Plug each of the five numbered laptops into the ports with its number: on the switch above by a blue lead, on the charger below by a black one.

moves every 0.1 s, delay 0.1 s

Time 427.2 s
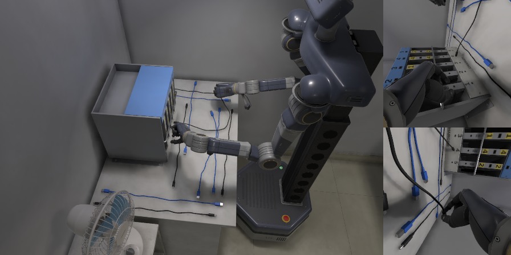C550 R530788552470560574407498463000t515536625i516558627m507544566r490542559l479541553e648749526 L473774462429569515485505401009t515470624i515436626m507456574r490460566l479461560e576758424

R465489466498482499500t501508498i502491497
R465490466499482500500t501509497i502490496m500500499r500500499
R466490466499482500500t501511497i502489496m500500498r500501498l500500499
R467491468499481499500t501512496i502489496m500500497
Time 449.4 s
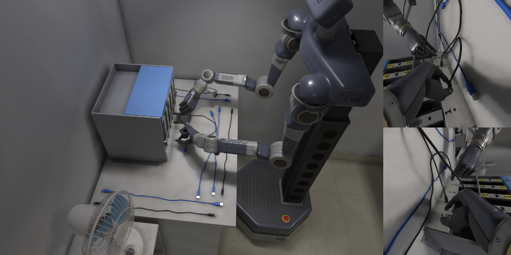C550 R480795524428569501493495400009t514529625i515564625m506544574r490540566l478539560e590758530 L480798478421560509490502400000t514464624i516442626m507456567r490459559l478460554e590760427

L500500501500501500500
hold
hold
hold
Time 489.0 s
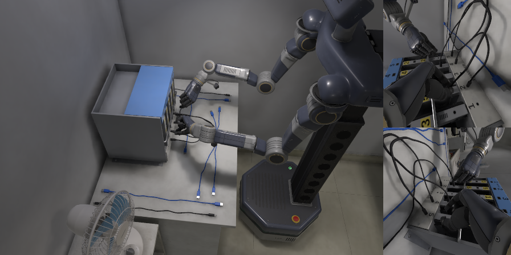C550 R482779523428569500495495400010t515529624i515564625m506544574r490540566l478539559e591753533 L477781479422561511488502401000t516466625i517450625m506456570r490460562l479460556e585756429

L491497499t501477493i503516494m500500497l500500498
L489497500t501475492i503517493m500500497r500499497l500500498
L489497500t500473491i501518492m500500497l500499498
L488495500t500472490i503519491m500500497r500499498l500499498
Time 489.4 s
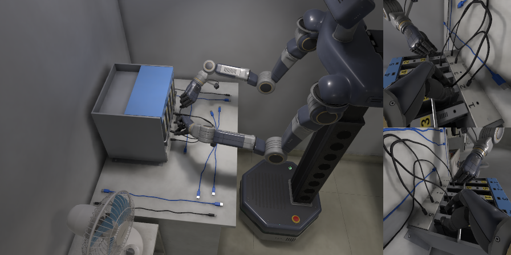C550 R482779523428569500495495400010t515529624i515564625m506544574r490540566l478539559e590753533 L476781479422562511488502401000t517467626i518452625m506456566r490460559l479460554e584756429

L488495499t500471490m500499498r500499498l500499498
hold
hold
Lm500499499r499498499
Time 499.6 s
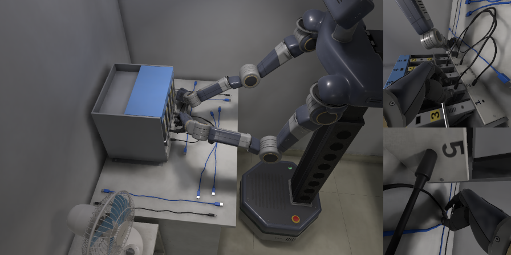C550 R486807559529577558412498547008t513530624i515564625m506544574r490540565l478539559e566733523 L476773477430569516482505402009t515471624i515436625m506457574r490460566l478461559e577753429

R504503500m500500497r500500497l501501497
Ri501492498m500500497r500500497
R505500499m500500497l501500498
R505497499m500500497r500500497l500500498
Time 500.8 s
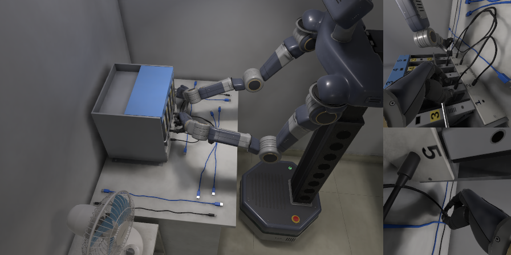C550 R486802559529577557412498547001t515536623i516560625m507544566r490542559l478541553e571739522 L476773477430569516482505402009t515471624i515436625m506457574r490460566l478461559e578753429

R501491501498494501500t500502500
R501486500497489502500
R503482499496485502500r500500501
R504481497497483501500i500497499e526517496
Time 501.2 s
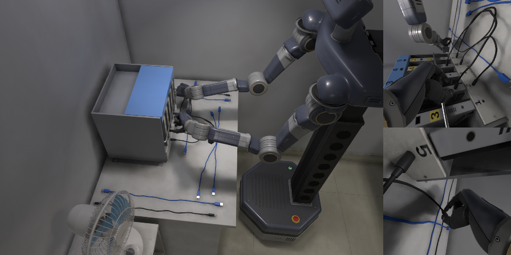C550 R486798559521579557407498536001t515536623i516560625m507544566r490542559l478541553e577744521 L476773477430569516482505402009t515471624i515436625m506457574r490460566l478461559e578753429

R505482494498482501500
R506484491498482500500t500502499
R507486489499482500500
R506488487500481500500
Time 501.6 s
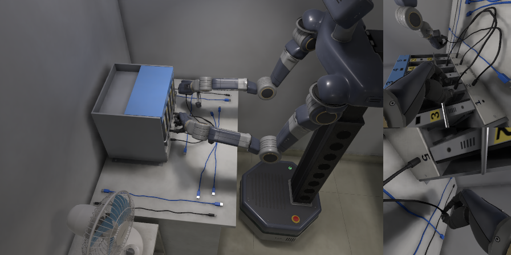C550 R488790555502582558400498505001t515536623i516559625m507544567r490542560l478541553e591753521 L476773477430569516482505402009t515471624i515436625m506457574r490460566l478461559e578753429

R506491486500481500500
R507492486500482500500
R506493485500482500500
R505494484501482500500
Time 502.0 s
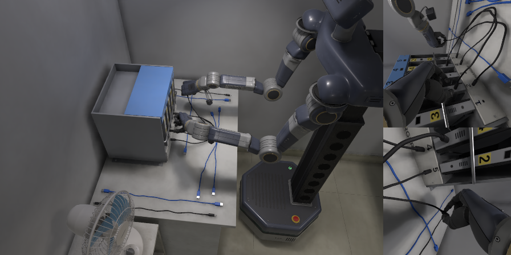C550 R489787549487581557402498480000t515536623i516559625m507544567r490542560l478541553e597755523 L476773478430569516482505402009t515471624i515436625m506457574r490460566l478461559e578753429

R505495484501482500500
R504495484500482500500 L501499500
R503496484500481500500
R502496484501481500500
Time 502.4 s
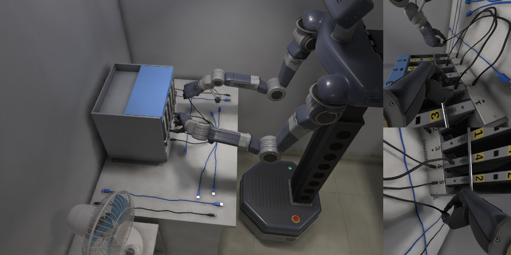C550 R490785542471581551411498454000t515536623i516559624m507544567r490542560l478541553e602757525 L476773478430569516482505402009t515471624i515436625m506457574r490460566l478461559e577753429

R502496485501482501500
R502497485500482501500
R501497485500482500500i500498500
R499497485501481500500i500498500
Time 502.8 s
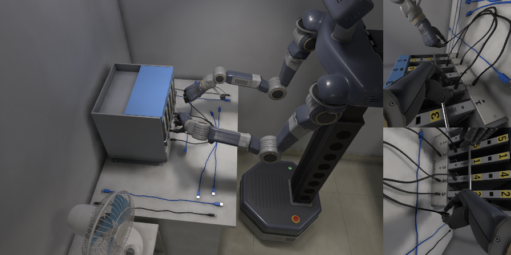C550 R490784535457580542428498431000t515537623i516558624m507544567r490542560l478541553e604758527 L476773478430569516482505402009t515471624i515436625m506457574r490460566l478461559e577753429

R498497486501481501500t500501500i500498499r500500499
R499497487500482501500t500498502i500500501m500499508r500499507l501498506
R498497487500482501500t500499502i500500501
R496496489500482501500t500501501
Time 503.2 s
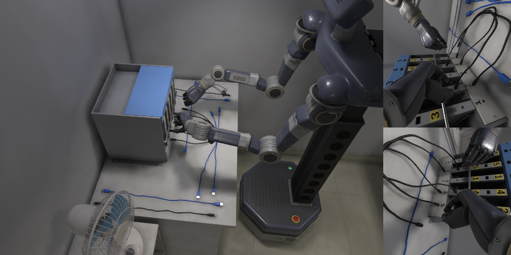C550 R488782527445579527454498411000t515537624i516558625m507543573r490540565l479539558e600757529 L476773478430569516482505402009t515471624i515436625m506457574r490460566l478461559e577753429

R496496490500481501500t500504500i500496500
R496496492500483501500t500505500
R498498496500491501500i500496500
Rt500503500i500496500
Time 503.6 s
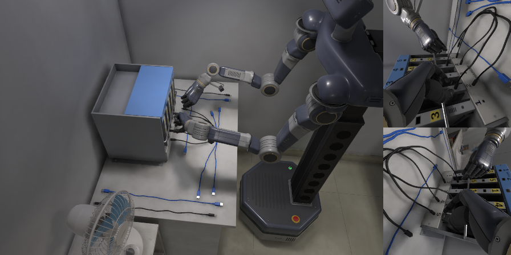C550 R486781523439578515474498403000t515541624i516554625m507543574r490541566l479539559e595755531 L476773478430569516482505402009t515471624i515436625m506457574r490460566l478461559e577753429

Rt501503499i501496499m500500499r500500499
Rt501507498i501493498m500500498r500500498l500500499
R503500509500501499500t501504498i501496498
R504501521500503498500t500496500i499504500m499500500r500499500
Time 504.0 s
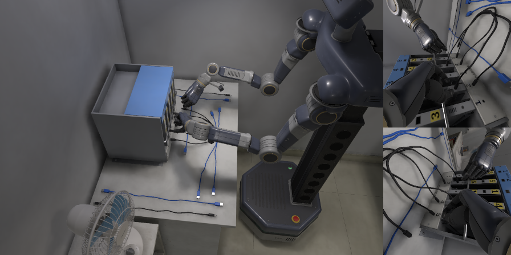C550 R487781525440578514474498403000t515542624i516553626m507543573r490541565l479539559e595755532 L476773477430569516482505402009t515471624i515436625m506457574r490460566l478461559e578753429

R504501531499504497500t500489500i499510500m500500501r500500501l500500501
R504501535499505497500t500489500i499510500m500500502
R500500529499505497500
R496499520500503498500
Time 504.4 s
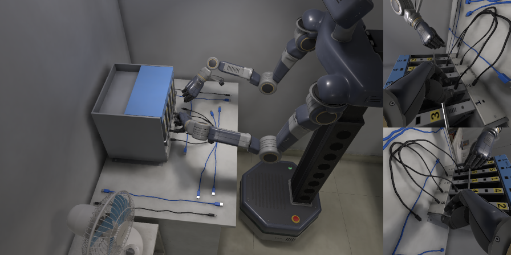C550 R488782537444581517468498405005t515532624i516561625m506543574r490540566l479539559e594755534 L476773478430569516482505402009t515471624i515436625m506457574r490460566l478461559e578753429

R496499510500502499500
R499499503
hold
hold
hold
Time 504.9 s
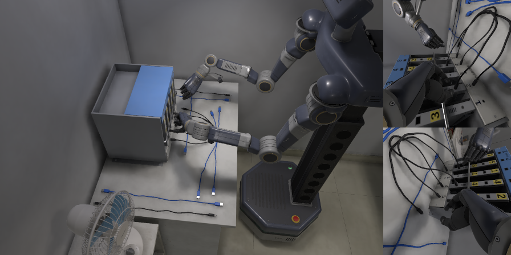C550 R486782541445582518466498406008t515530624i516563625m506543575r490541566l479539560e591753535 L476773478430569516482505402009t515471624i515436625m506457574r490460566l478461559e578753429

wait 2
R502513499502500506500
R503527499504500512500
R504532499505500514500
R504531499505500514500
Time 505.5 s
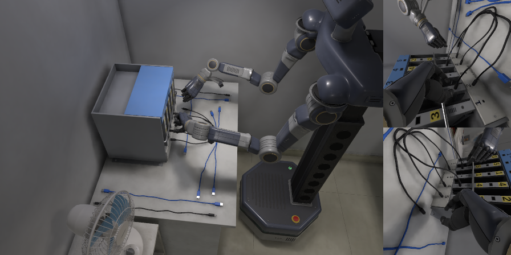C550 R486788541439576520466498406008t515530624i516563625m506543575r490541566l479539560e596756534 L476773478430569516482505402009t515471624i515436625m506457574r490460566l478461559e578753429

R503531500505500513500
R503529500504501512500
R503525500503501508500
R502518500
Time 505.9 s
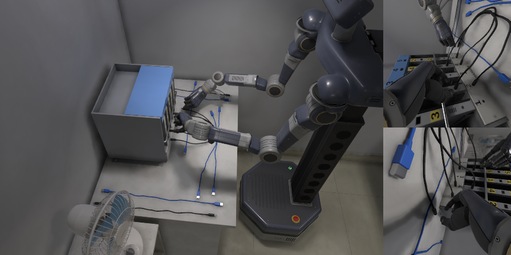C550 R487801541425561526466498406008t515530624i516563625m506543575r490541566l479539560e605758532 L476773478430569516482505402009t515471624i515436625m506457574r490460566l478461559e578753429

R500509499
R500502498
R499499494
R498499492
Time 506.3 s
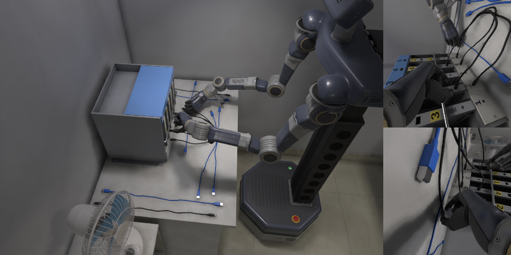C550 R487806541424559527466498406008t515530624i516563625m506543575r490541566l479539560e605758532 L476773478430569516482505402009t515471624i515436625m506457574r490460566l478461559e577753429

R498499491
R498500492
R499503495
R501506498
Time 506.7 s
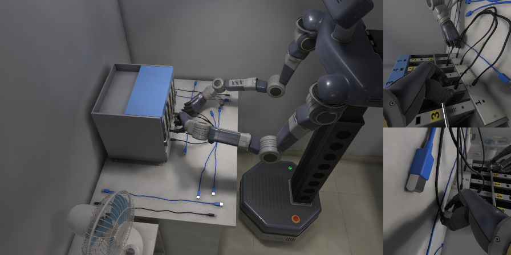C550 R486806537424559527466498406008t515530624i516563625m506543575r490541566l479539560e604758531 L476773478430569516482505402009t515471624i515436625m506457574r490460566l478461559e577753429

R501504500
R501502500
hold
Rt501504500i500497500
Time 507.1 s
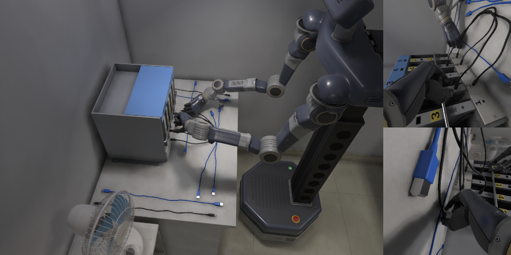C550 R486808537423559527466498406008t514530624i515563625m506543575r490541566l479539560e604758531 L476773478430569516482505402009t515471624i515436625m506457574r490460566l478461559e577753429

Ri500496500
Rt501505500
Rt501504500i501495500
Rt501504500i501494500
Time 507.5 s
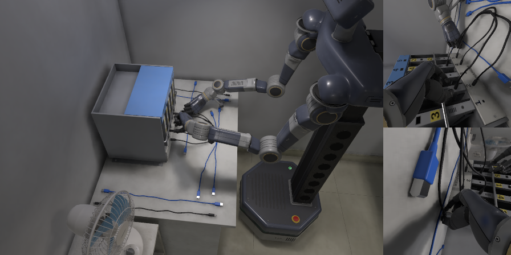C550 R485808537423558527466498406005t514533624i515561626m506543575r490541566l479539560e604758531 L476773477430569516482505402009t515471624i515436625m506457574r490460566l478461559e577753429

Rt501504500i501494500
Rt501500500i501496499
Rt501505498i501493497m500500499r500500499l500500499
Rt501509497i502489496m500500497r500500497l501500498
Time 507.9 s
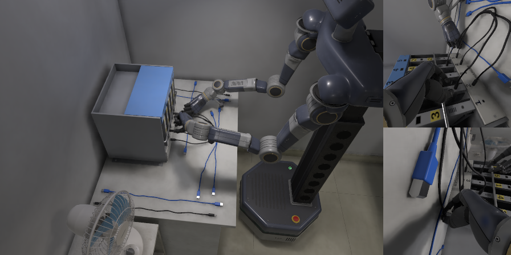C550 R485808536423558526466498406002t514534625i515560626m506543575r490541566l479539560e604758531 L476773477430569516482505402009t515471624i515436625m506457574r490460566l478461559e577753429

Rt501512496i502487495l501500497
Rt501510497m500500497r500500497
Rm500500497r500500497l501500497
R502500501i502487496m500500497
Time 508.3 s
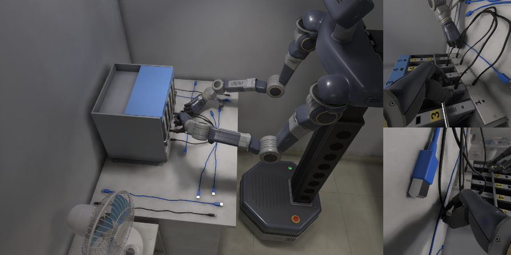C550 R485808536423558527466498406000t515537624i516559626m506544572r490540563l479539557e604758531 L476773477430569516482505402009t515471624i515436625m506457574r490460566l478461559e577753429

R502498501m500500497r500500497l500500498
R501494501m500500497l500500498
R501487501t501506498i502491497m500500497r499500497l500500498
R501483500t501504499i501494498m500500497r499501498l500501499
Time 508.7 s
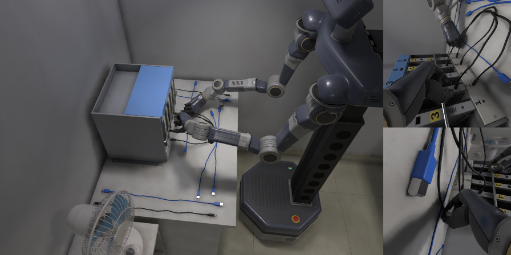C550 R485807537424559527466498406000t515536624i516558626m507544568r491540560l479539554e604758531 L476773478430569516482505402009t515471624i515436625m506457574r490460566l478461559e577753429

R501489499i501495498
Rr500502500l500501500
R501499500m500500501r500501501l500501501
hold
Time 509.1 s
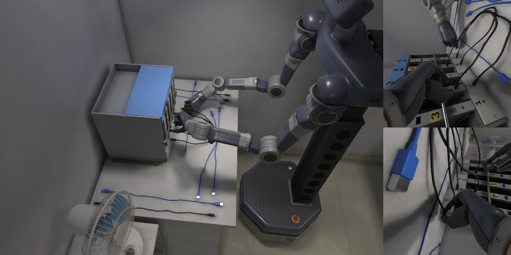C550 R486802537424559527466498406001t515535624i516558625m507544565r490541558l479540553e605758531 L476773478430569516482505402009t515471624i515436625m506457574r490460566l478461559e577753429

R502497500500499500500
R506489501500497500500
R511479500500495500500
R511469487500492500500
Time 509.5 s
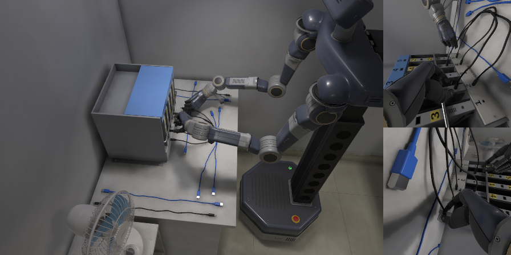C550 R487799537423559524469498405001t515535624i516558625m507544566r490542559l478541554e607759531 L476773478430569516482505402009t515471624i515436625m506457574r490460566l478461559e577753429

R507464474500489499500
R500466470500489499500t500507498i501493498
R493471474500491500500t500508498i501492498m500501499r500500499l500500499
R489481481500494500500t500507498i501493498m500501498r500501498
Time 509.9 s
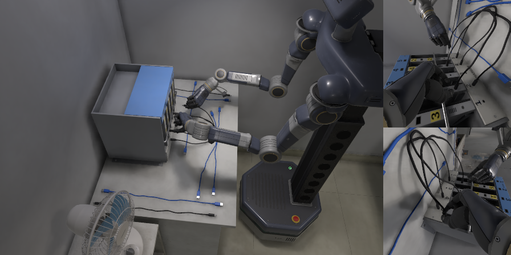C550 R489786528421560514482499402001t515535624i516558625m507544566r490542559l478541554e606759531 L476773478430569516482505402009t515471624i515436625m506457574r490460566l478461559e577753429

R489489489500496499500t500504499i501494499m500500499r500500499
R494495495m500500501
R498498498r500499501l501500501
Rm500500501
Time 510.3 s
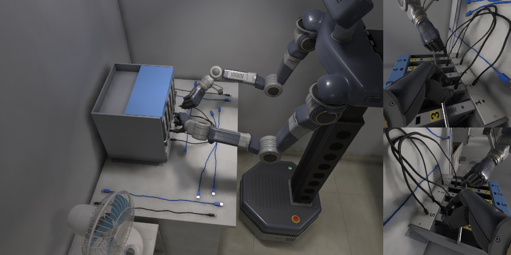C550 R484781522421560509488499401001t515535624i516558626m507544566r490542558l478541553e600757532 L476773478430569516482505402009t515471624i515436625m506457574r490460566l478461559e577753429

R501499500
hold
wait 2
R495498501t501507498i501493497
R490497502m500500499r500501499l500500499
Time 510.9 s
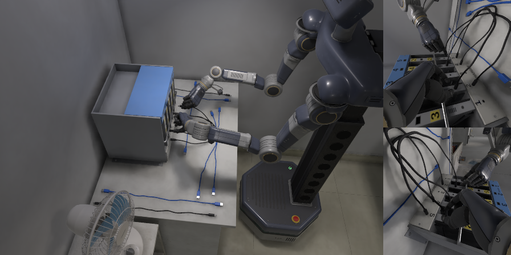C550 R484781522421560509488499401001t515535624i516558626m507544566r490541559l479541554e600757532 L476773478430569516482505402009t515471624i515436625m506457574r490460566l478461559e578753429

R493497501500500501500t501509497i501491497
Rm500500498
Rt500508498r500500499
hold
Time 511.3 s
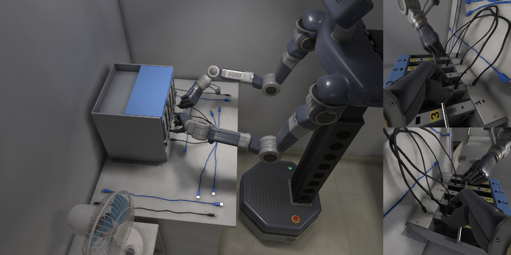C550 R481780522420560509488499401000t515536624i516558626m507544565r490542558l478541553e598756532 L476773478430569516482505402009t515471624i515436625m506457574r490460566l478461559e577753429

hold
hold
R499500500500500498500
R498499500
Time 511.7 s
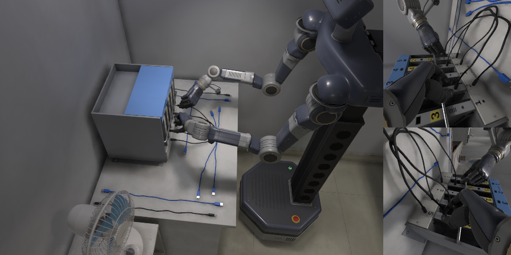C550 R481780522421560509488499401001t515535624i516558626m507544564r490542558l478541553e597756532 L476773478430569516482505402009t515471624i515436625m506457574r490460566l478461559e578753429

R498499501500500499500
R498499501
R498499500
R498499500
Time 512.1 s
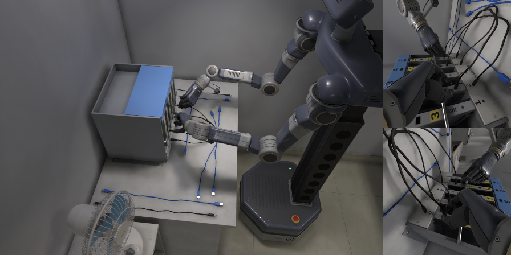C550 R480780522422562508488499401001t515535624i516558626m507544564r490542558l478541553e596755533 L476773478430569516482505402009t515471624i515436625m506457574r490460566l478461559e578753429

R497499500500501500500
R497499500
R497499500500501500500t500510497i501490497m500500499r500501499l500501499
R496499500t501512496i502489496
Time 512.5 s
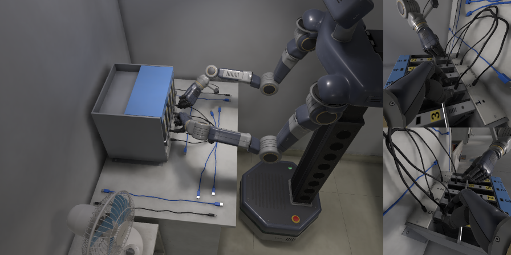C550 R479780522422562509488499401001t515535624i516557626m507544564r490542558l478541553e595755533 L476773478430569516482505402009t515471624i515436625m506457574r490460566l478461559e577753429

R495498500t501514496i502487496l500501499
R496498500500501501500t500515495i502486495r499500499
Rt499517494i502484494
Ri503483493m500501499
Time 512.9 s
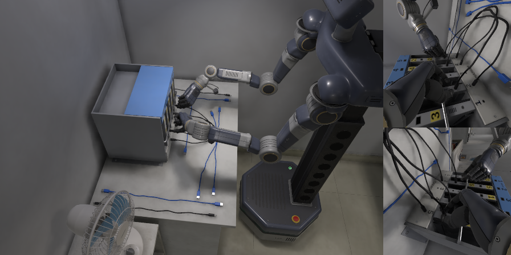C550 R478780522422562510487499401000t517536624i516557626m507544564r490543557l478542551e594755533 L476773478430569516482505402009t515471624i515436625m506457574r490460566l478461559e577753429

hold
hold
hold
R501499500
R503499500t499512496i502487496
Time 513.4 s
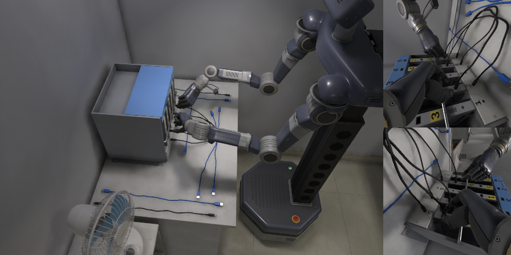C550 R478780522422562510487499401000t516536624i516557626m507546563r489543556l478542551e594755533 L476773478430569516482505402009t515471624i515436625m506457574r490460566l478461559e577753429

R503499499t500504499i501496499
Rt501499500i500501500
Rt501498500i500502500
Rt501497500i500503500
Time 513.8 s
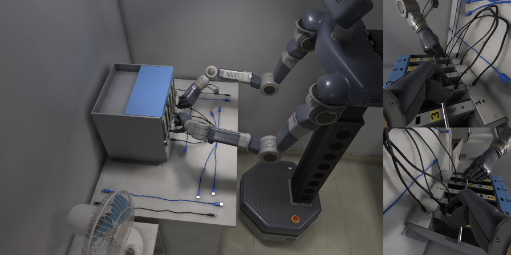C550 R479780522422562510486499401003t516534625i516559626m507546563r489543556l478542551e595755532 L476773478430569516482505402009t515471624i515436625m506457574r490460566l478461559e577753429

Rt500496500i499504500
R501500500t499496500i499504500m500498504r500499502l501498503
Rt499498500m500499504r500498506l500499503
Rm500500506r501498506l500499504
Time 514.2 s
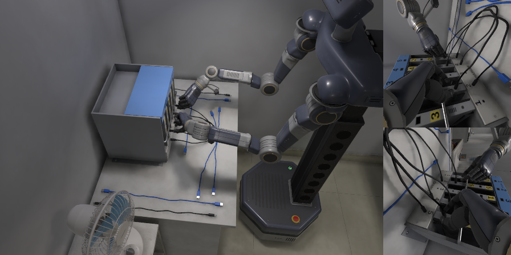C550 R479780522422562510486499401008t516530625i515563626m507544565r490542558l478541553e595755532 L476773478430569516482505402009t515471624i515436625m506457574r490460566l478461559e578753429

Ri500501499m500500503r500500502
Rm500498505r500500502
Rm499498504r500500502l500500502
Rm499500505
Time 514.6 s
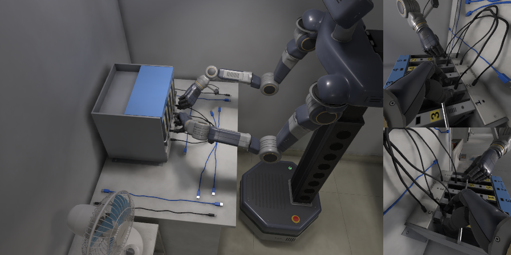C550 R479780522422562510486499401008t516530625i515564625m507543570r490541562l478540556e595755532 L476773478430569516482505402009t515471624i515436625m506457574r490460566l478461559e578753429

R504500500500499500500m500500502r500500502
R507500499m500501502r500500502l501500501
R509501499499499500500r500500502
R508501499l501500501
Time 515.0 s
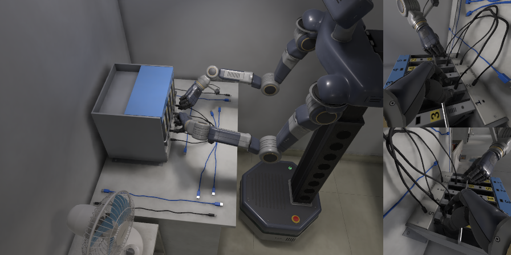C550 R481781522422562509487499401009t516530625i515564625m506543574r490541565l478540558e596756532 L476773478430569516482505402009t515471624i515436625m506457574r490460566l478461559e578753429

R505500500500499500500l500499501
Rt499500500
hold
Rl501499501
hold
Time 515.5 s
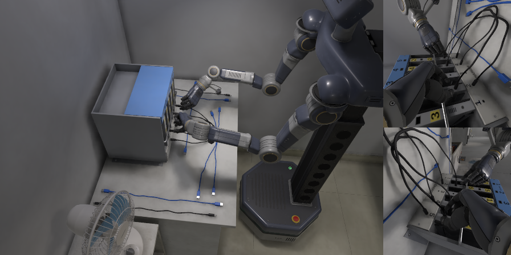C550 R482781522422562508489498401009t515530625i515564625m506544574r490540566l479539560e598756532 L476773478430569516482505402009t515471624i515436625m506457574r490460566l478461559e578753429

hold
Rt500505500i500496500
hold
Rt500505500i500496500
Rt500505500i500496500
Rt500505500i500496500
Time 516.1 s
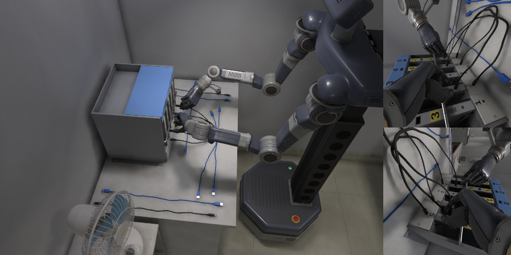C550 R482781522422562508489498401002t515535625i516560625m506544574r490540566l479539560e598756532 L476773478430569516482505402009t515471624i515436625m506457574r490460566l478461559e578753429

Rt500505500i500496500
Rt500499499i501495500
Rt500502499i500499500
Rt500510497i501493497m500500499r500500499l500501499
